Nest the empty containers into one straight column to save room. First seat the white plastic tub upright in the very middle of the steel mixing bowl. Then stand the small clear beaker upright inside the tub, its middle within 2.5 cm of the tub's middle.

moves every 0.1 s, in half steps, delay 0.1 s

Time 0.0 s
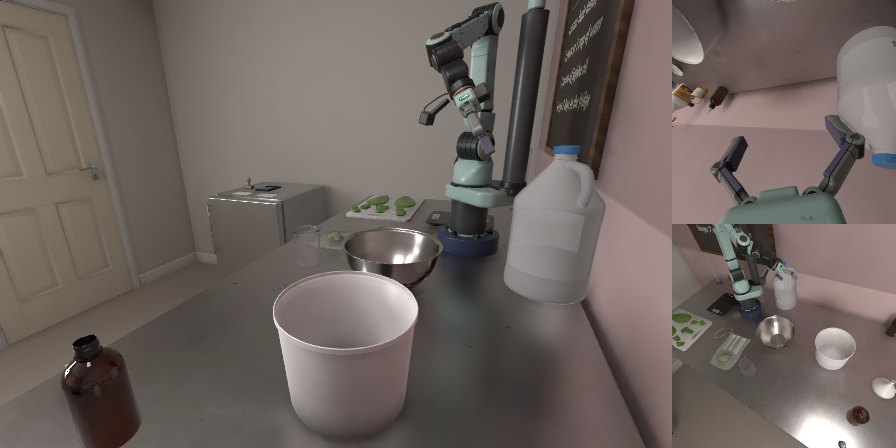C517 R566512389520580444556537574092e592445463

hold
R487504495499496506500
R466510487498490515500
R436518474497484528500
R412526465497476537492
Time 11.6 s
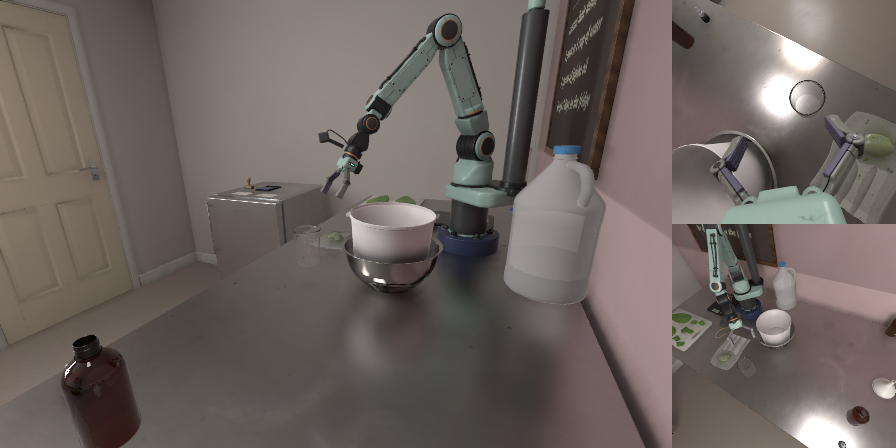C517 R491546443448583477466505594092e561454455

R439566520510518503500
R460560509506512501500
R480540502
hold
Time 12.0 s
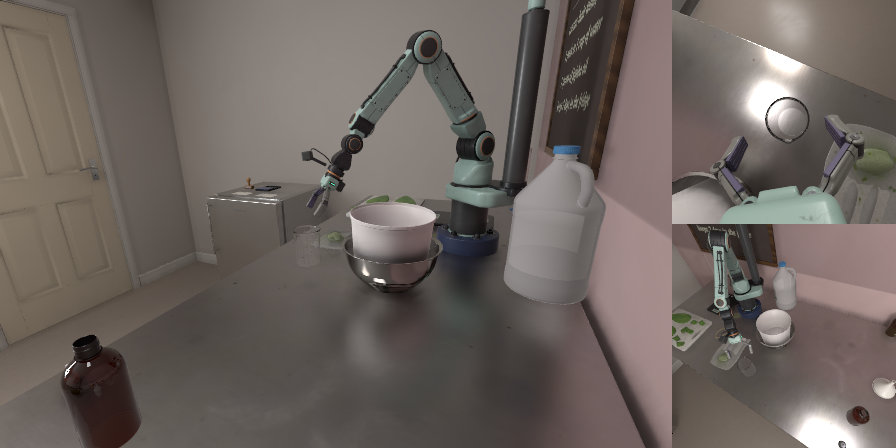C517 R482556446446583485475500597092e552460450

hold
hold
R494520499
R489542496
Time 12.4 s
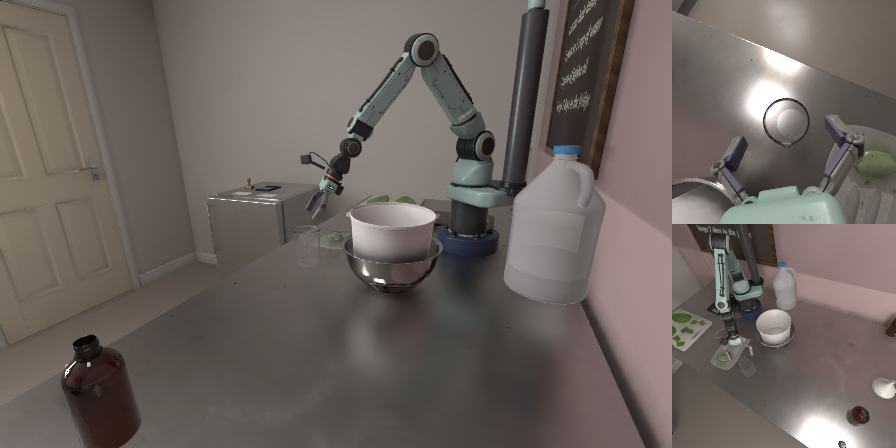C517 R482558446446583486475500597092e550462449

R484558495
R484562495
R484554495
R489542496
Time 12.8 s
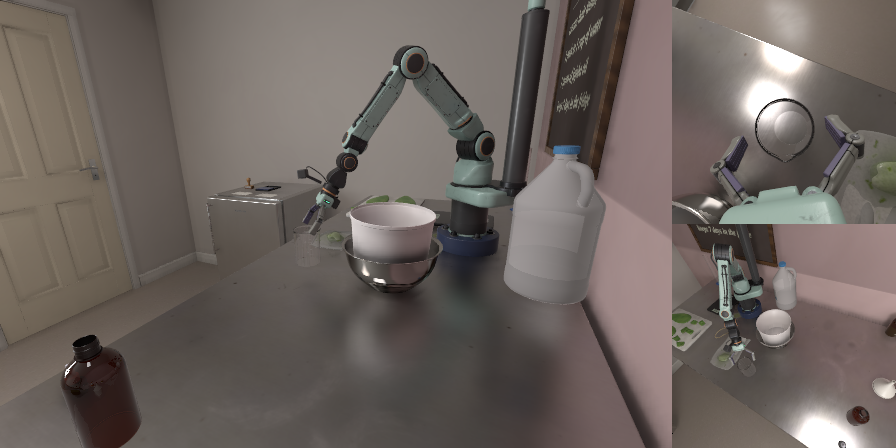C517 R479569445446583486475500597092e542470446

R492524498
hold
hold
R500500500500500500467
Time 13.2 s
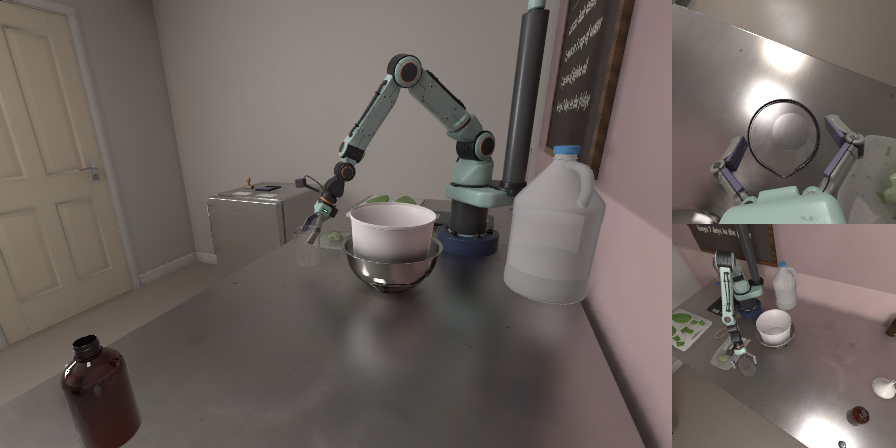C517 R478572445446583486475500597092e540473446

hold
hold
hold
hold
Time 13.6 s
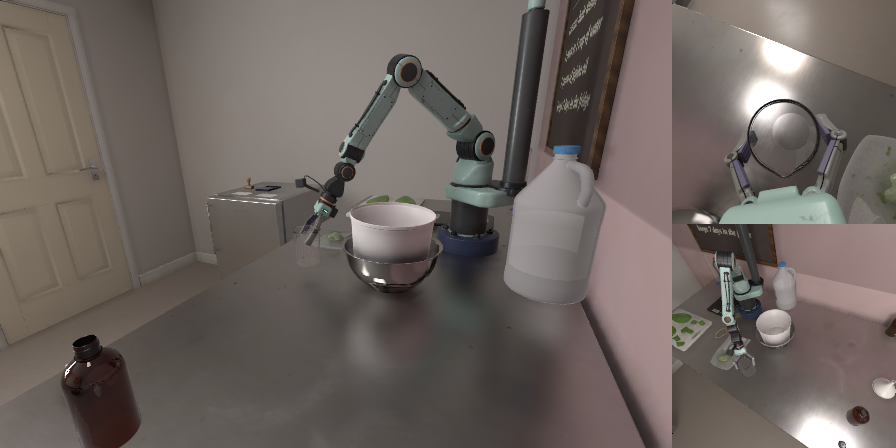C517 R478571444446583486475500597069e540473446

hold
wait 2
R502480501
R503456499500500500500
R507424495499496502500
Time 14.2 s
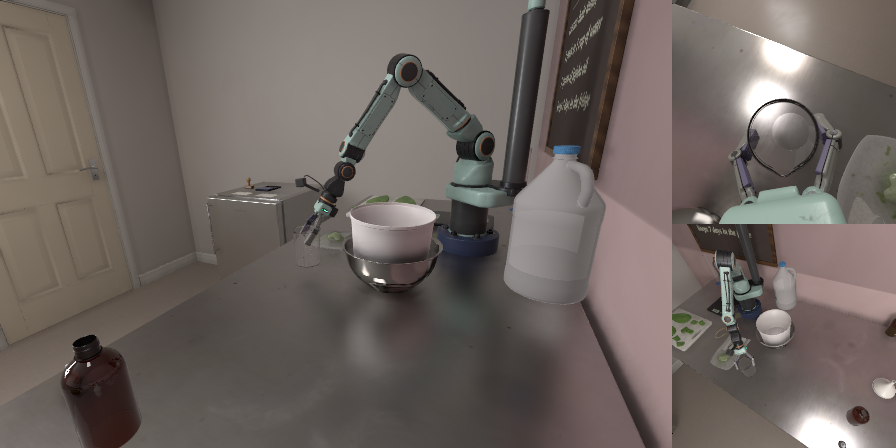C517 R478570445446583486475500597069e542470446

R516404489500490500500
R525390482500486500500
R532388477500484500500
R537388473500484500500
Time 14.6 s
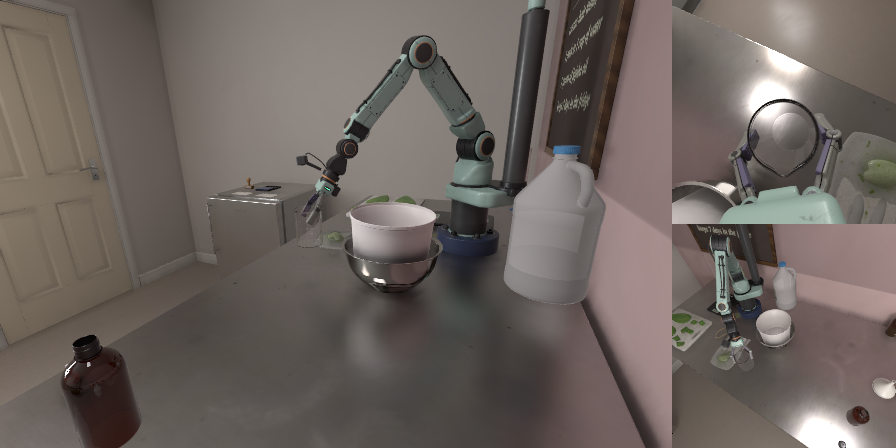C517 R481552442447583482469500595069e554458450

R542392471500484500500
R550398467500484500500
R558406460500484500500
R571420451500484500500
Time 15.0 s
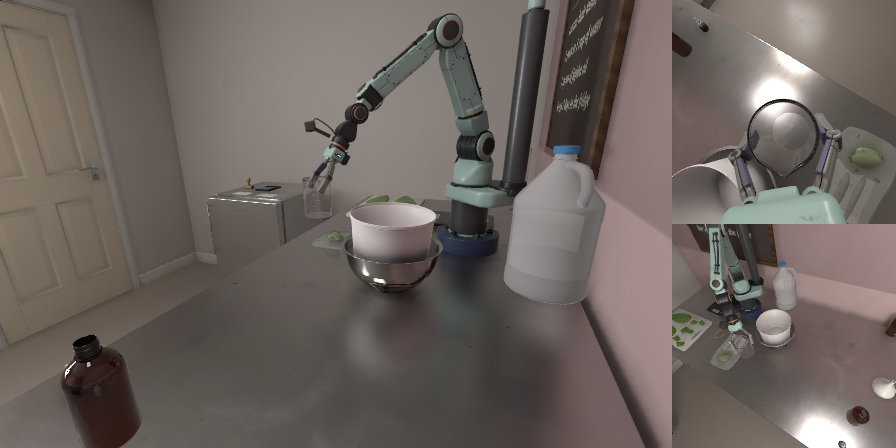C517 R489533437449583477460500591069e571449456

R582436444500484500500
R591458435500484500500
R597474434500484500500
R598488432500484500500
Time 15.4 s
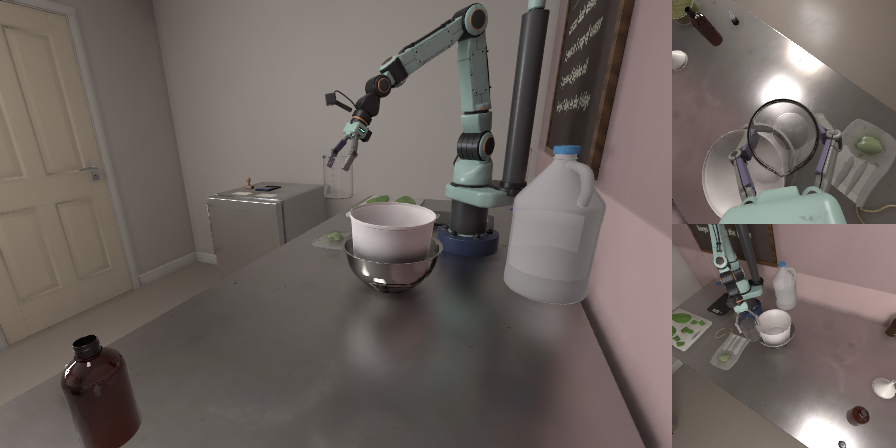C517 R504522426451583472451500587069e585445462

R597498434500484500500
R589510439500486500500
R577522448500488500500
R555534462
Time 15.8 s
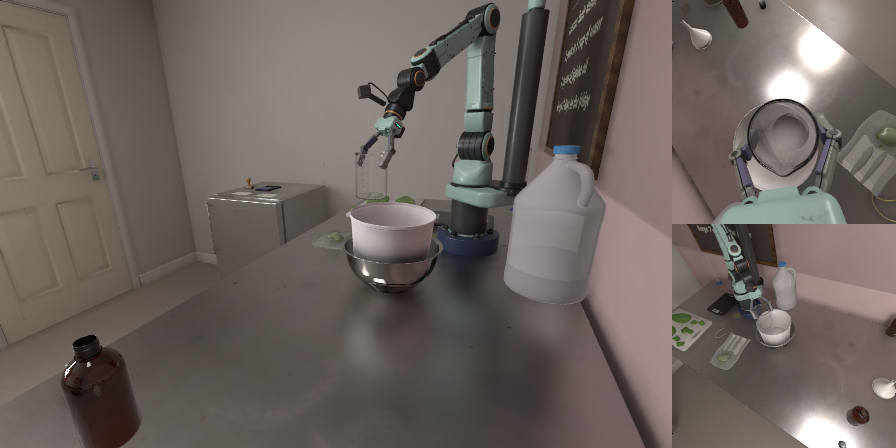C517 R522522414454583468443500582069e591445465

R534540478
R515530490
hold
hold
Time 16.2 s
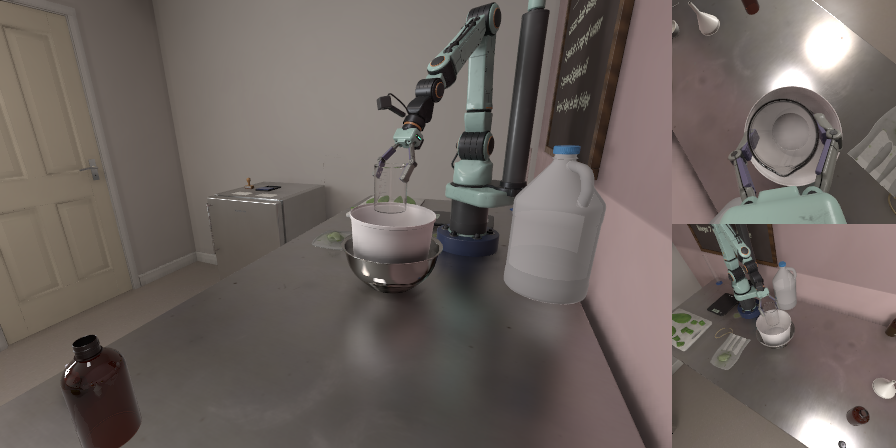C517 R528528410454583467441500581069e590445463

R500500500
hold
R500504500
R500530500
R500560500
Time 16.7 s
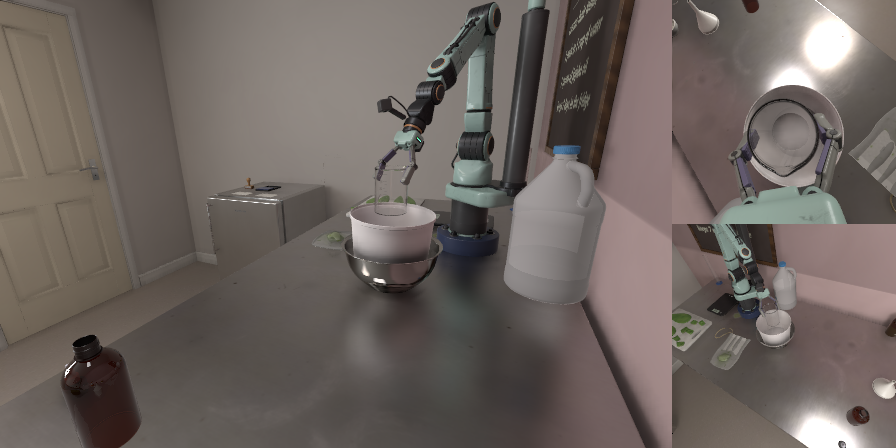C517 R528530410454583467441500581069e589445462

R500590500
R500604500
R502602501
R502592501
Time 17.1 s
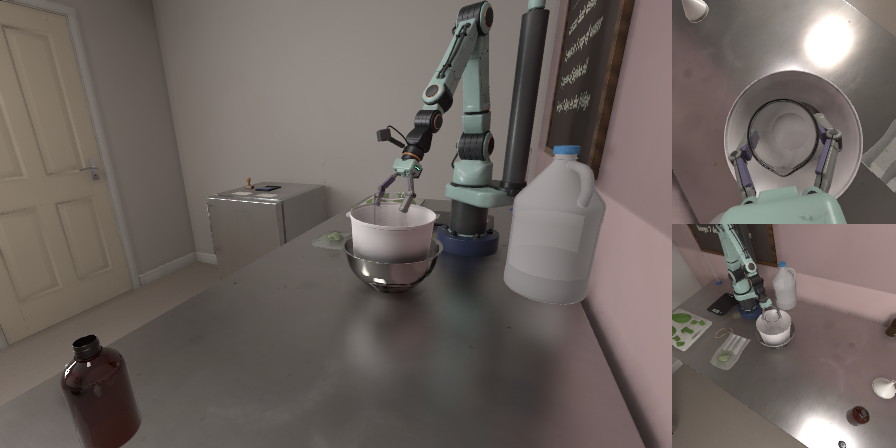C517 R527548410454583467441500581069e578448450

R502576501
R502562501
R502544501e470526459
R500530500e482520471
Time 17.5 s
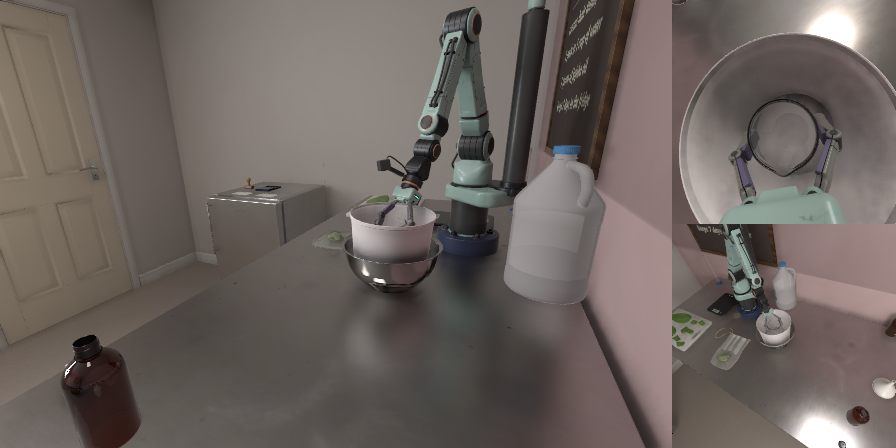C517 R528560410455583467441500581069e569454440

R500516500
hold
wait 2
R500502500498500499523
hold
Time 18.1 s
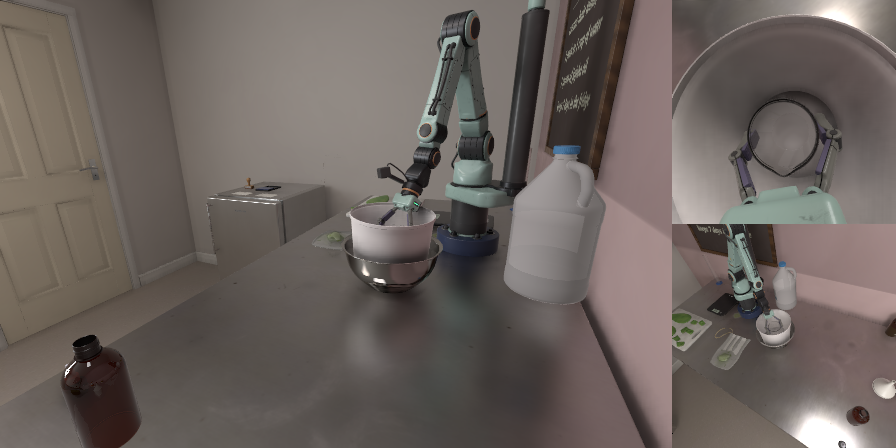C517 R528562410454583467441500581069e568456438

hold
hold
hold
hold
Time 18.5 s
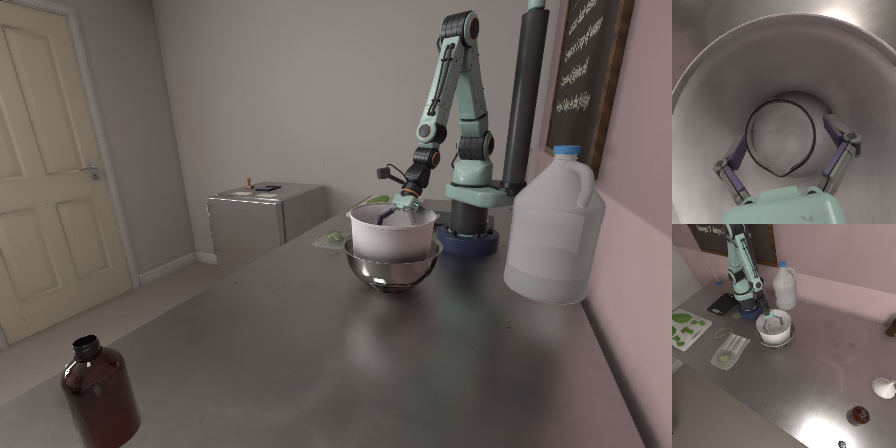C517 R528562410455582466441501581092e568456438

hold
hold
R500470500
R500436500
R500402500
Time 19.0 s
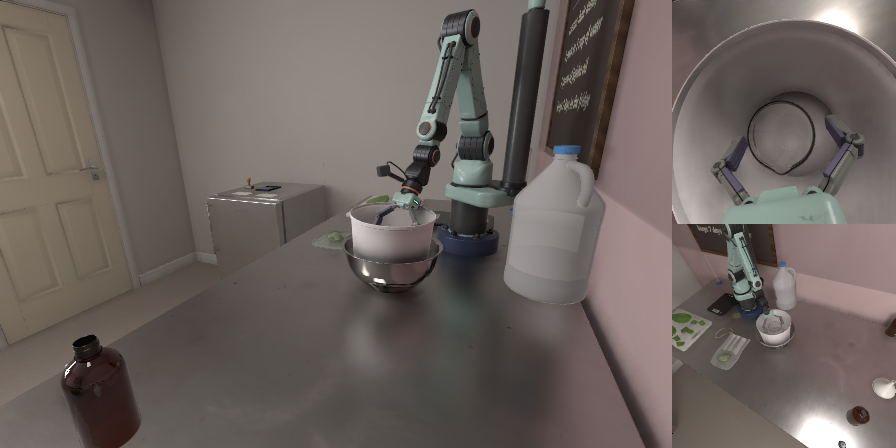C517 R528557410455582466441501581092e571453442

R500388500
R498384499
R500392500
R500408500
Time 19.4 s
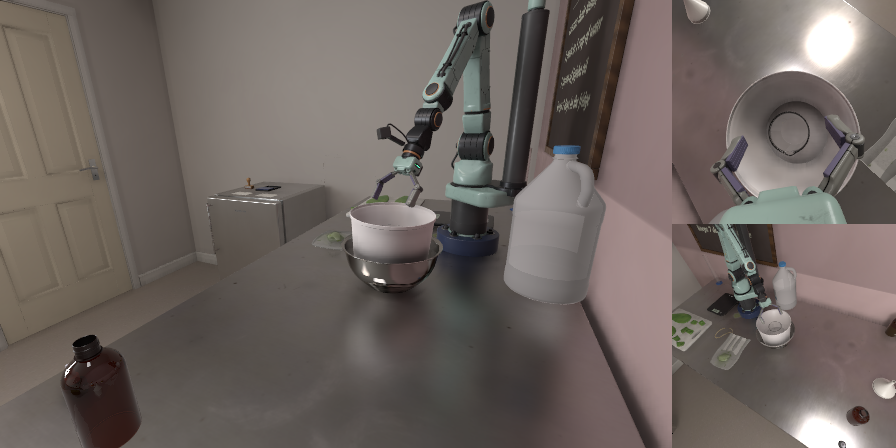C517 R528537410455582466441501581092e585446458

R500428500
R500458500
R500482500
hold
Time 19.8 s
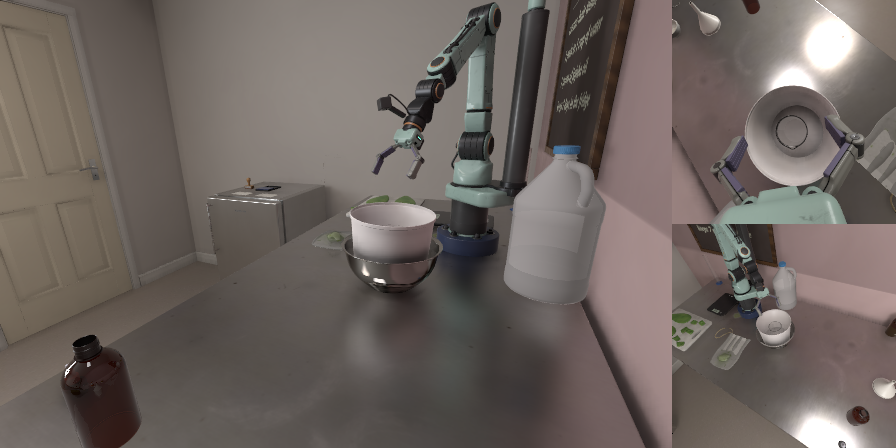C517 R528527410455583466441501581092e591445464

hold
hold
hold
hold
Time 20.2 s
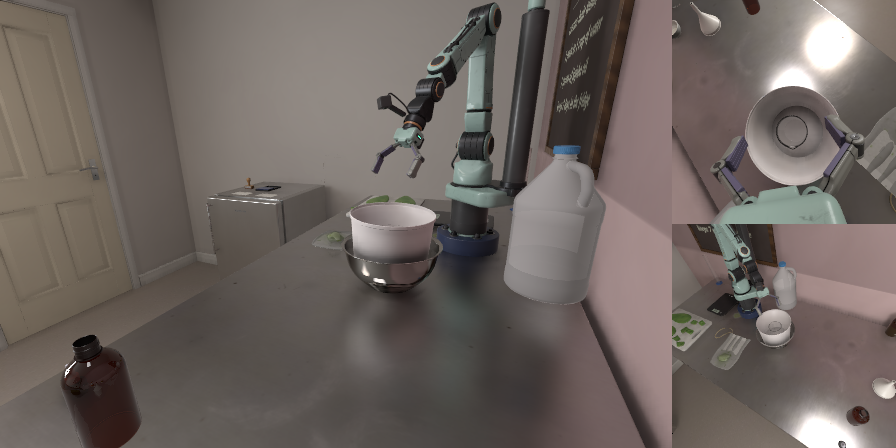C517 R528527410455582466441501581092e591445464

hold
hold
hold
hold
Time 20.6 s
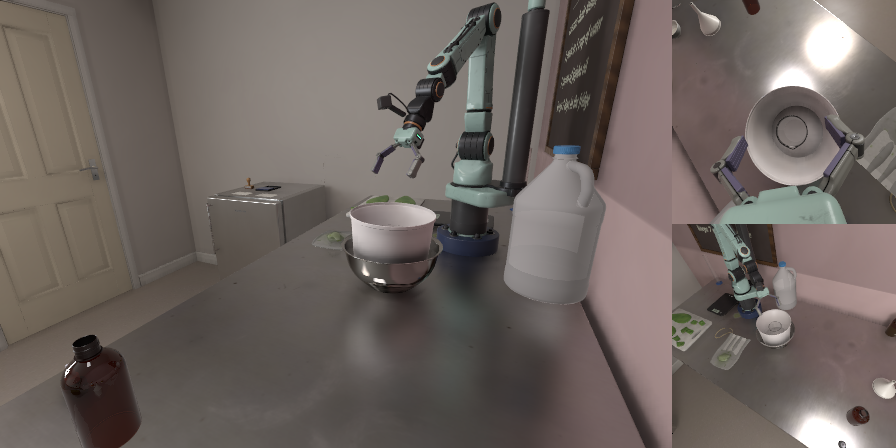C517 R528527410455582466441501581092e591445464

done
